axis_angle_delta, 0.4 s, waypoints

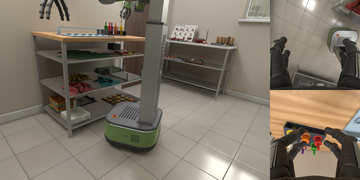R 331 -506 1053, 34 -9 -94, 24 97 0, 45, tips 19 -30 147, 18 30 147, -18 30 146, -18 -30 147. L 333 505 982, 0 0 -100, 0 -100 0, 126, tips 18 74 147, 18 -74 147, -18 -74 147, -18 74 147. Base. Camera -342 1302 962, 25 -91 -34, -95 -29 7

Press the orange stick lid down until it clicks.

right position: -0.1 0.1 -0.1; rotation: 0.67 0.71 0.21 0.5; gripper: 4.4; thumb: 0.0 0.0 0.0; index: 0.0 0.0 0.0
left position: 0.0 0.0 0.0
base: 0.0 0.0 0.0
